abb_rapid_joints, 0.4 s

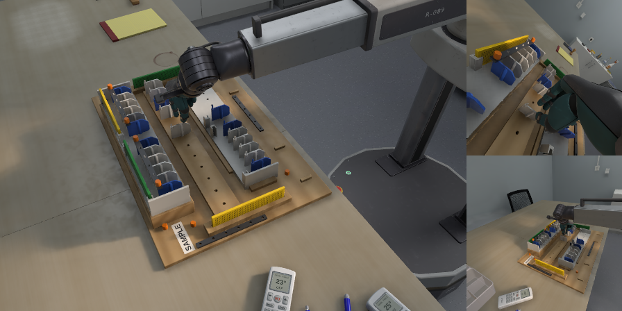R joints 8 84 233 -38 -80 87, 766 -213 95, -1 -1 -100, 1 -100 1, 11, tips 15 35 122, 23 60 122, 7 61 123, -9 32 78, -18 32 70. Torso joints 621. Base. Camera 1000 550 774, -31 -62 -73, -89 46 -1
MoveAbsJ [8.2,83.8,232.6,-37.5,-80.1,86.6], vmax, fine, tool0;
g_MoveTo 10.5;
Set_thumb [14.6,34.9,122.0];
Set_index [23.2,60.3,122.4];
Set_middle [6.7,60.6,123.4];
Set_ring [-8.6,31.6,77.8];
Set_little [-18.3,32.3,69.9];
Set_torso [621.1];
Set_base [0.0,0.0,0.0];

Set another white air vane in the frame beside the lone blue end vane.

MoveAbsJ [8.1,81.6,243.3,-37.4,-78.9,88.7], vmax, fine, tool0;
g_MoveTo 10.6;
Set_thumb [14.7,35.1,122.0];
Set_index [23.2,60.8,122.5];
Set_middle [6.7,60.2,123.4];
Set_ring [-8.6,31.5,77.4];
Set_little [-17.7,32.1,69.9];
Set_base [-0.2,-0.1,0.0];
